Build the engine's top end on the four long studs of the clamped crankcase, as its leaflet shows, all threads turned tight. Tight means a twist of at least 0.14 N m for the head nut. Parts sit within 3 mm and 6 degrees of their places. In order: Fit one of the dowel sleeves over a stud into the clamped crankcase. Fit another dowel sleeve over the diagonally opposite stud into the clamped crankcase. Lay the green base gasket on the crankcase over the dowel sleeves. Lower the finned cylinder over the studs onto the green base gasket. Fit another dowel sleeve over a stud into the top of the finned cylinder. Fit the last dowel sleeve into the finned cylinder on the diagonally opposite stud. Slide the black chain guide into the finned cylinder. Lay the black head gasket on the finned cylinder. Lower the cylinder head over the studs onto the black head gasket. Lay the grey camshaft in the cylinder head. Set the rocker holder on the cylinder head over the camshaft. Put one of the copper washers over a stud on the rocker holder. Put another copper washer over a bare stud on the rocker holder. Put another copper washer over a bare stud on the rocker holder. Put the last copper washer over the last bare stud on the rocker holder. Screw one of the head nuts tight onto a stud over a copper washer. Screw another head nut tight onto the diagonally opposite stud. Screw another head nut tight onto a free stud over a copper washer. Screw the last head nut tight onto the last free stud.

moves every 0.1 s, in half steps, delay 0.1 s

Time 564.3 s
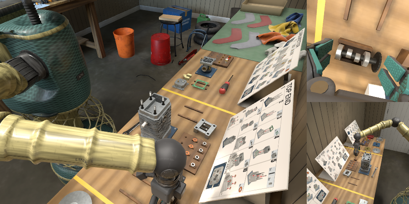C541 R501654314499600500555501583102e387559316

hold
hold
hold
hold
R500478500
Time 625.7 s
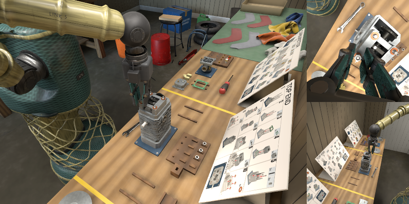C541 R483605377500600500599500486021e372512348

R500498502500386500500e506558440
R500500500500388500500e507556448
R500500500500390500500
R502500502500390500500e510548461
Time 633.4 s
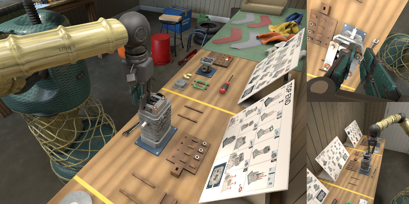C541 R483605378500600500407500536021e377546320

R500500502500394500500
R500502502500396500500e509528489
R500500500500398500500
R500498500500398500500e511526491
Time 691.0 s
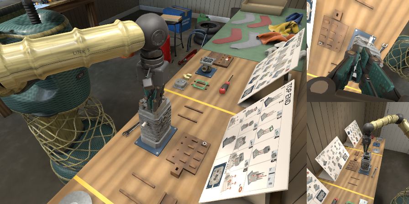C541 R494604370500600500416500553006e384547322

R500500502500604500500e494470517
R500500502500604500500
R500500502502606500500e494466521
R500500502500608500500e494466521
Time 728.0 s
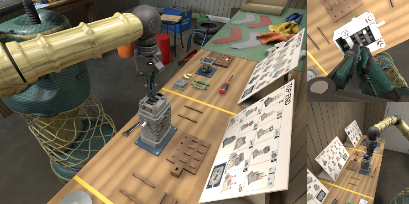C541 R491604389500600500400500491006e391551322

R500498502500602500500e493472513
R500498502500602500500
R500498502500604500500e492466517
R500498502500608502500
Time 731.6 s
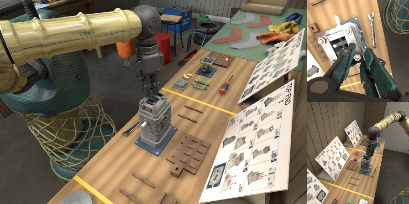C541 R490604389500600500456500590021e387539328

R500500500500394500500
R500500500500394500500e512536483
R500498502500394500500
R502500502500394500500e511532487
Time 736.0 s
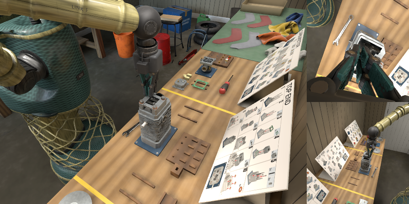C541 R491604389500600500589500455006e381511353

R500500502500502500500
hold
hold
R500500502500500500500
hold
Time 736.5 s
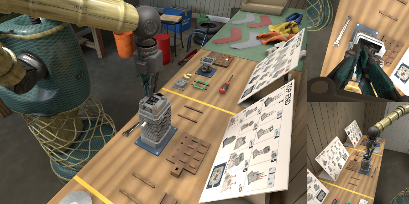C541 R491604389500600500588500452006e381510354

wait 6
R500500502500498500515
R500500502500490500500
R500500502500454502500
R500500500500418502500e507540452
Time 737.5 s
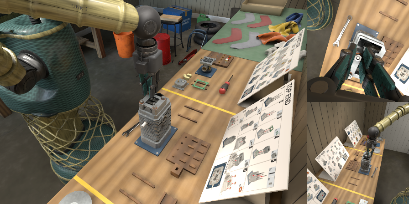C541 R491604389500600500589500455021e381510354

R500500498500400500500e506554440
R500500500500392500500
R500498502500390500500e509552451
R502498502500390500500
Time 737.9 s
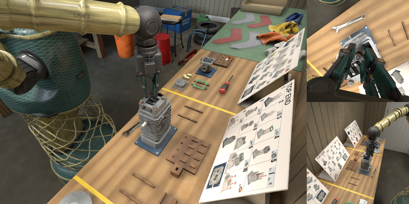C541 R491605389500600500597500525021e383520343

R500502500500390500500e510550457
R500502500500392500500
R500500502500394500500e511546467
R500500502500394500500
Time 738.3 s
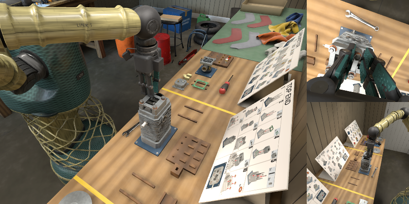C541 R491604389500600500546500589021e385530334

R500500500500394502500e513542473
R500500500500394502500
R500500502500394500500e510538479
R500500502500394500500
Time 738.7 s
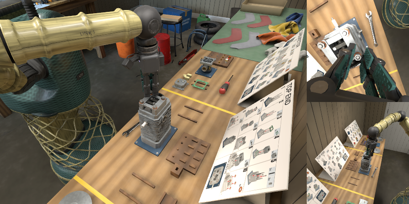C541 R491604389499600500468500595021e387539328

R500500500500394500500e510536481
R500500502500394500500
R500502502500394500500e512534483
R500500502500394500500
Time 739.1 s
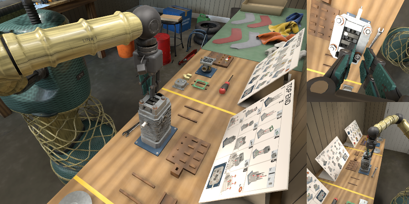C541 R491604389500600500409500542021e389547324

R500500500500394502500e511532487
R500500500500396500500
R500500500500398500500e509530489
R500498502500398500500
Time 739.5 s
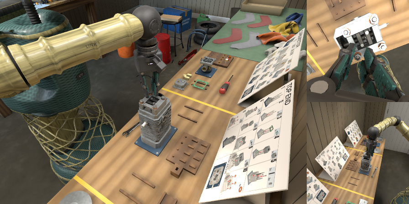C541 R491605389500600500407500463021e392554321

R502500502500398500500e511528491
R500500502500400500500
R500502500500400500500e509526493
R500500500500406500500
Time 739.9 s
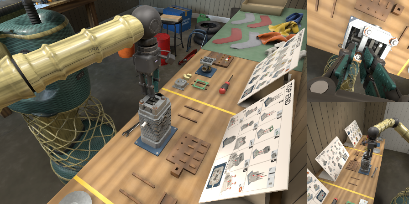C541 R491604389500600500460500409021e394559319

R500500500500442500500
R500498502500482500479
hold
R500500502500510500500
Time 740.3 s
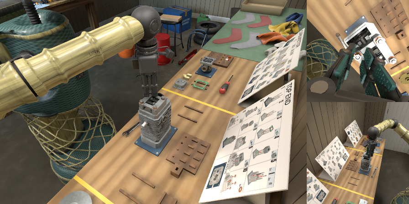C541 R491604389500600500503500400021e394562318

R500500502500544502500e500494502
R500500502500580500500
R500500502500598500500e491478505
R500500502500602500500
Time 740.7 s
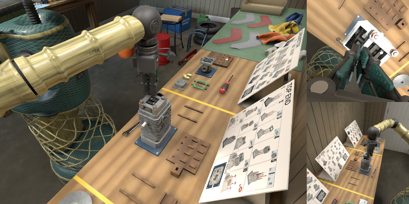C541 R491604389500600500471500404006e394560319

R500500502500602500500e491474509
R500500502500602500500
R500500502500602500500e493476509
R500500502500604500500
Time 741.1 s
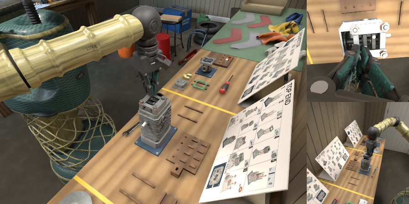C541 R491604389500600500412500452006e392554321

R500500502500604502500e493472513
R500500502500606502500
R500500502500606500500e493472513
R500500502500606500500
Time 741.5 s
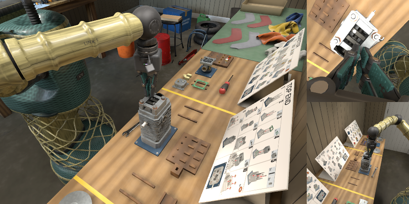C541 R491604389500600500404499530006e390548323

R500500502500606500500e492466517
R500500502500606500500
R500500502500606500500e492466521
R500500502500606500500
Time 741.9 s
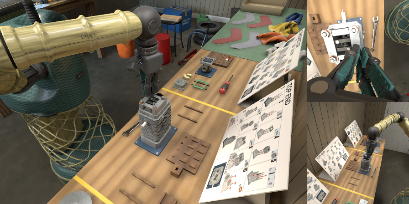C541 R491604389500600500456500590006e388540327

R500500502500604500500e492464523
R500500502500606502500
R500500502500606500500e491460529
R500500502500606500500
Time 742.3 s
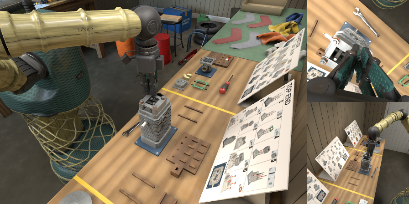C541 R491604389500600500535500594006e385532332

R500500502500608500500e492456535
R500500502500610500500
R500500502500612500500e493450546
R500500502500610502500
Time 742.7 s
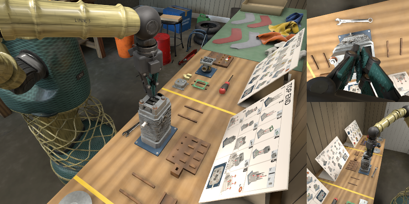C541 R491605389500600500593500538006e383522340

R500500502500606500500e494452554
R500500502500594500500
R500500502500556500500
hold
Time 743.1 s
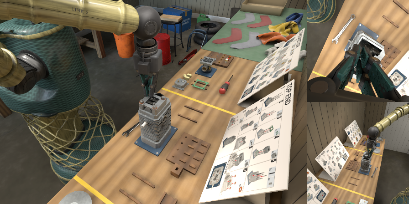C541 R491605389500600501592500460006e381512351

R500500502500502502500
hold
hold
R500500502500498500515
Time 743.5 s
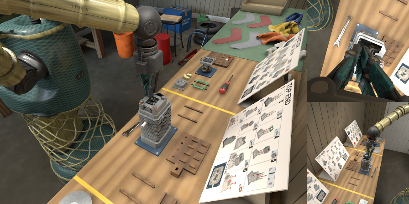C541 R491605389500600500588500453006e381510353

R500500502500490500500e501508490
R500500502500456500500e503526468
R500500500500418500500
R500500498500398500500e508550446
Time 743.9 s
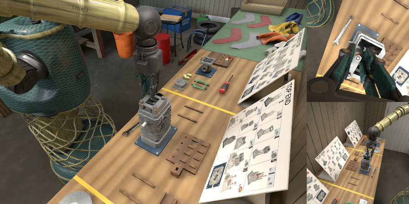C541 R491605389500600500594500466021e382513350

R500500500500392500500e510556445
R500500500500390500500e511554449
R500500500500390500500
R500500502500390500500e512548463
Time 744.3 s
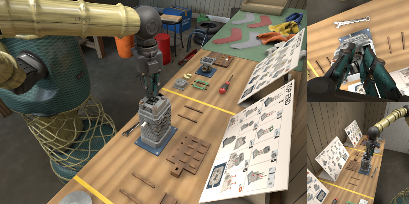C541 R491605389500600500589500545021e383524339

R500500502500392500500
R500502500500394500500e511546469
R500500502500394500500
R502500502500394500500e513540473
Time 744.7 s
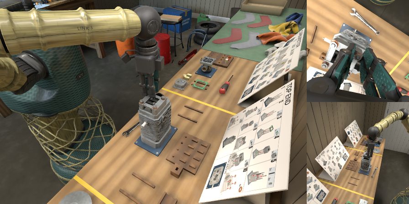C541 R491605389500600500528500596021e385534331

R500500502500394500500
R500502500500394500500e512538479
R500500500500394500500
R500500500500394500500e512538481
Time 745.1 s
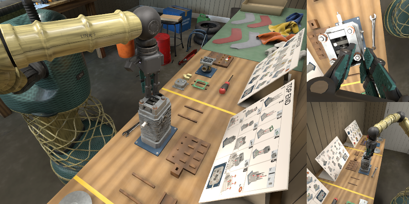C541 R490605389500600500449500586021e388542326

R500500502500394500500
R500502500500394500500e512534485
R500500500500396500500
R500500502500394500500e511530489
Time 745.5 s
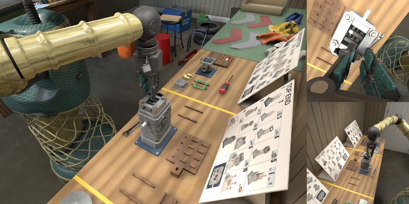C541 R491605389500600500402500522021e390549322

R500498502500394500500
R500500502500398500500e511530489
R500500502500400500500
R500502500500398500500e511528491
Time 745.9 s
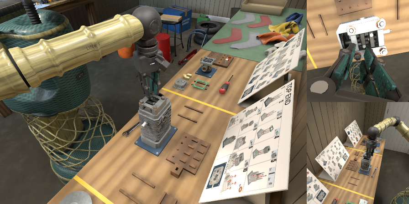C541 R491604389500600500416500446021e392556320

R500500500500398500500
R500500500500400500500e509526493
R500500502500408500500
R502500502500444500500
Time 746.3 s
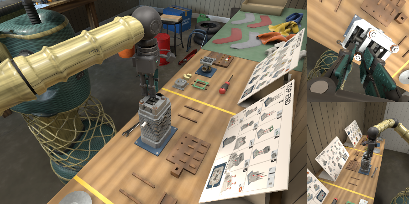C541 R490605389499600500478500402021e394561318

R500498502500482500479
hold
R500500500500508500500
R500500502500544500500e500494502
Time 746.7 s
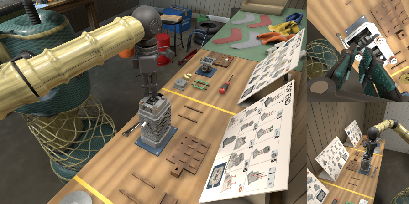C541 R491605389500600500503500400008e395563318

R500500502500582500500
R500500502500598500500e493478507
R500500502500600500500
R500500502500600500500e493478507
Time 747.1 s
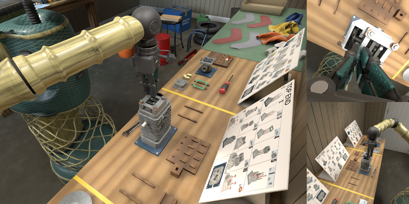C541 R491605389500600500453500412006e394560319

R500500502500602500500
R500500502500604500500e493472511
R500500502500604502500
R500500502500604502500e493472513
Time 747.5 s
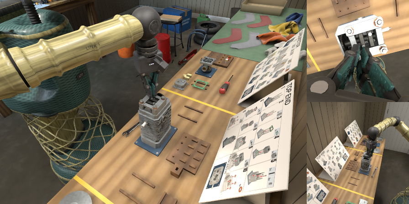C541 R491605389500600500405500470006e392554321

R500500502500606500500
R500500502500606500500e491470513
R500500502500606500500
R500500502500606500500e492468515
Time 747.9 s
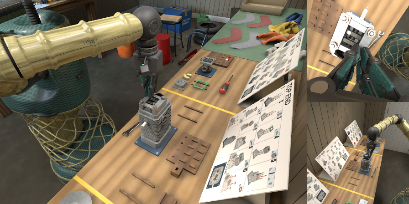C541 R491605389500600500412500548006e389547324

R500500502500606500500
R500500502500606502500e492466521
R500500502500606502500
R500500502500606500500e492464523
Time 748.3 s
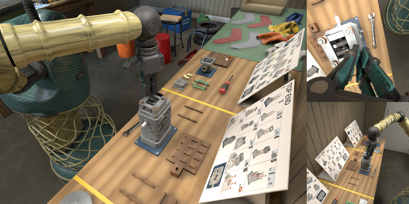C541 R491605389500600500475500597006e387539328

R500500502500606500500
R500500502500606502500e493460529
R500500502500606502500
R500500502500608500500e492456535
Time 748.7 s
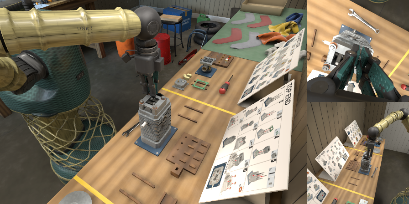C541 R491605389500600501553500585006e385531333

R500500502498610500500e492454537
R500500502500610502500
R500500502500610502500e493450550
R500500502498606500500
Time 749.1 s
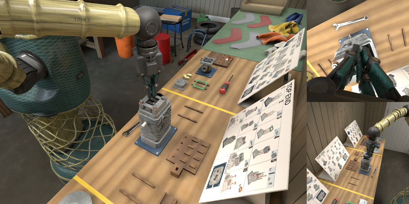C541 R491605389500600501598500517006e383520342

R500500502498594500500e495454550
R500500502498556500500
R500500502500518500500
hold
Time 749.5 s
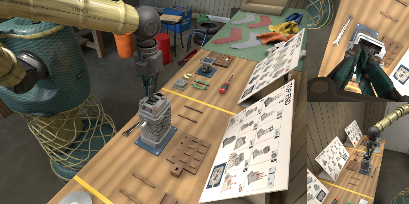C541 R491605389500600500589500454006e382512351

hold
R500500502500498502515
R500500502500490502500
R500500502500456500500
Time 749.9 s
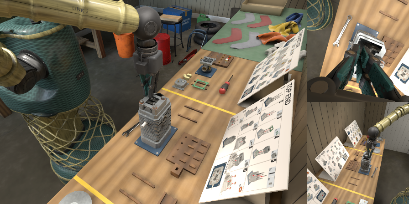C541 R491605389500600500588500453012e382511352

R500500500500420500500e503542454
R500500500500400500500
R502500498502390500500e508554446
R500500502500390500500e509554449
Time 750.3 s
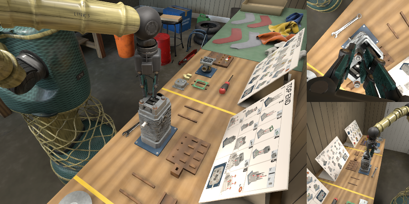C541 R491605389500600500600500504021e383518344

R500502500500390500500
R500500500500390500500e510548461
R500498502500392500500
R500500502500394500500e511544469
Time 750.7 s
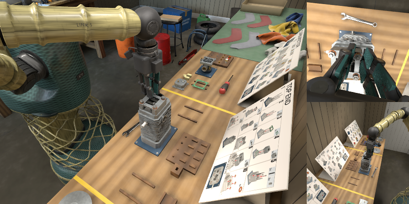C541 R491605389500600500563500578021e385530334

R500500502500394500500
R500502500500396502500e513540475
R500502500500394502500
R502500500500394500500e510538479
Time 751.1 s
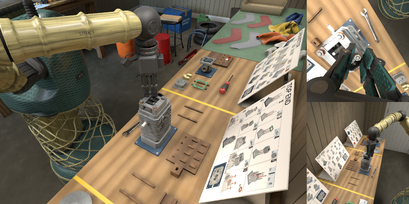C541 R490605389500600500487500599021e387539328

R500498502500394500500
R498500502500394500500e510536483
R500502502500394500500
R500502500500394500500e512534485
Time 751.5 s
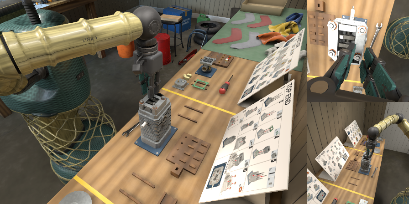C541 R490605389500600500419500559021e389546324

R500500500500394500500
R500500500500394500500e511532487
R500498502500396500500
R500500502500398500500e511528491
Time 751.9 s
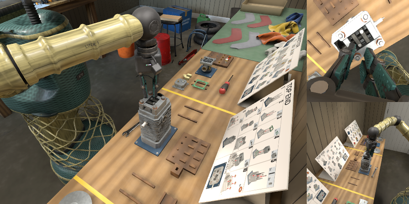C541 R491605389500600500402500482021e391553321

R500500502500398500500
R500502500500398500500e511528491
R500500500500398500500
R502500500500400500500e511526493
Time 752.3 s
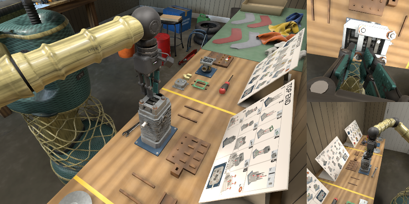C541 R490605389500600500443500418021e393559319

R500500502500408500500
R500500502500444500500
R500498502500480500479
R500498502500498500500
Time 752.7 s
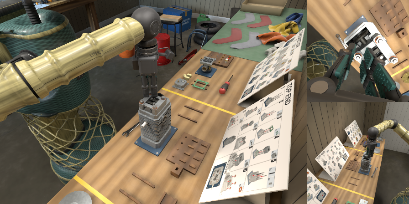C541 R491605389500600500502500400021e395563318

R500500502500510502500
R500500502500544502500e500494502
R500500502500580500500
R500500502500598500500e491480505
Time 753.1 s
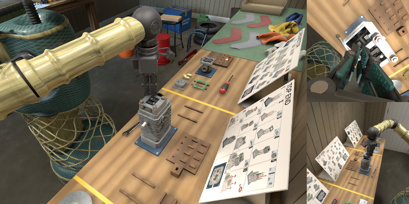C541 R491605389499600500489500401006e395563318

R500500502500602500500
R500500502498600500500e491476507
R500500502498602500500
R500500502500602500500e491474509
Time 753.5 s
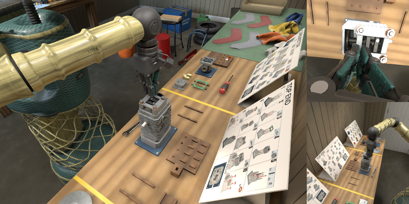C541 R491605389500600500423500436006e393557319

R500500502500604500500
R500500502500606500500e491472511
R500500502500606500500
R500500502500606500500e491470513
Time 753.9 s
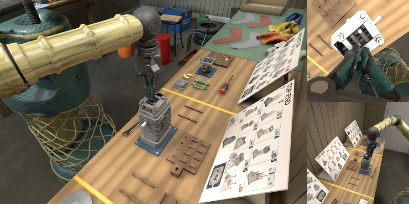C541 R491605389500600500400500510006e391551322

R500500502500606500500
R500500502500606500500e492468517
R500500502500606500500
R500500502500606500500e492466519
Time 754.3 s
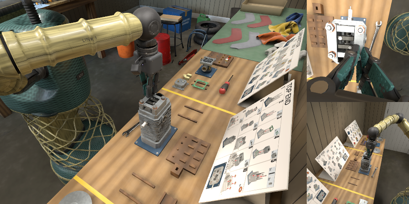C541 R491605389500600500438500579006e389544325

R500500502500604500500
R500500502500602500500e492466521
R500500502500592500500
R500500502500576500500e494474519
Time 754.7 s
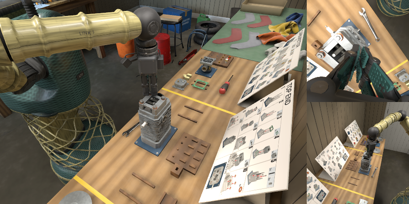C541 R491605389500600500514500599006e386536330

R500500502500568502500
R500500502500566500500e496474520
R500500502500566500500
R500500502500566500500e496474520
